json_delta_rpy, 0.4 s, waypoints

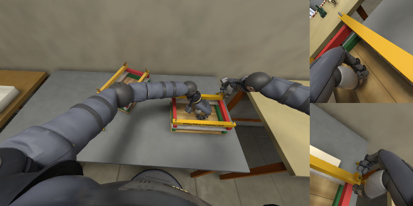R 606 -284 126, 1 -1 -100, 100 0 1, 32, tips 15 23 125, 24 70 125, 7 70 125, -10 41 62, -22 39 57. L 491 -176 28, 0 -1 -100, 12 99 -1, 0, tips 15 -42 124, 23 -49 125, 7 -49 125, -10 -43 56, -22 -42 51. Base. Camera 118 15 625, 58 11 -81, 18 -98 0

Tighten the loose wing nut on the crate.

{"right": {"position": {"x": 15.2, "y": 5.8, "z": 4.3}, "rotation": {"roll": 0.4, "pitch": 0.6, "yaw": 0.0}, "thumb": {"thumb_x": 0.3, "thumb_y": 0.2, "thumb_z": 0.2}, "index": {"index_x": 0.0, "index_y": 1.0, "index_z": 0.0}, "middle": {"middle_x": 0.0, "middle_y": 0.1, "middle_z": 0.5}, "ring": {"ring_x": 0.0, "ring_y": -0.1, "ring_z": 2.7}, "little": {"little_x": 0.3, "little_y": 0.2, "little_z": 2.1}}, "left": {"position": {"x": 0.6, "y": 4.0, "z": -18.2}, "rotation": {"roll": 0.7, "pitch": 0.2, "yaw": 0.0}, "thumb": {"thumb_x": 1.3, "thumb_y": -11.8, "thumb_z": -4.1}, "index": {"index_x": -1.6, "index_y": 5.5, "index_z": -2.3}, "middle": {"middle_x": -0.9, "middle_y": 5.2, "middle_z": -2.9}, "ring": {"ring_x": -0.4, "ring_y": 0.5, "ring_z": 0.7}, "little": {"little_x": 0.3, "little_y": 0.0, "little_z": -0.2}}}
